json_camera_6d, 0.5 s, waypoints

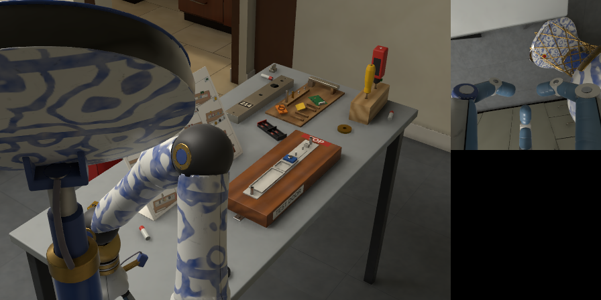R -240 360 1334, 0 86 50, 23 49 -84, 35, tips 0 -26 132, 22 13 132, -22 12 133. Base. Camera 1151, 0 -83 -56
{"arm": {"position": [-0.240, 0.360, 1.334], "rotation": [0.972, -0.115, 0.203, 0.233, 0.491, -0.839], "gripper": 0.035, "thumb": [0.000, -0.026, 0.132], "index": [0.022, 0.013, 0.132], "middle": [-0.022, 0.012, 0.133]}, "base": [0.000, 0.000, 0.000]}

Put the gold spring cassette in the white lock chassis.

{"arm": {"position": [-0.241, 0.360, 1.333], "rotation": [0.972, -0.115, 0.203, 0.233, 0.490, -0.840], "gripper": 0.035, "thumb": [0.000, -0.025, 0.132], "index": [0.022, 0.013, 0.132], "middle": [-0.023, 0.012, 0.132]}, "base": [0.034, 0.115, -0.313]}
